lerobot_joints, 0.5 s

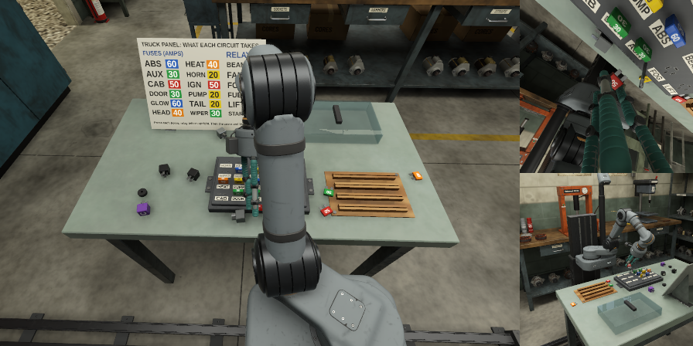R joints -56 45 25 105 -29 107 -110, 315 188 91, -61 -2 -79, 79 -11 -61, 34. Torso joints 622. Base. Head 2 54. Camera 13 171 646, 59 2 -81, 3 -100 0
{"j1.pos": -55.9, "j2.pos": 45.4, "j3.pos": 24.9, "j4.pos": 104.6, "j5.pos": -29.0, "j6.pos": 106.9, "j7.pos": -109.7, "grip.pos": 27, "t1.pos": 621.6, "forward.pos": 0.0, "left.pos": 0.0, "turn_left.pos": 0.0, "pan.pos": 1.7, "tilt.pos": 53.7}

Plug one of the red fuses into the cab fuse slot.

{"j1.pos": -60.6, "j2.pos": 39.3, "j3.pos": 39.1, "j4.pos": 92.6, "j5.pos": -21.9, "j6.pos": 111.4, "j7.pos": -110.5, "grip.pos": 25, "t1.pos": 621.5, "forward.pos": 0.0, "left.pos": 0.2, "turn_left.pos": 0.0, "pan.pos": 1.6, "tilt.pos": 53.7}
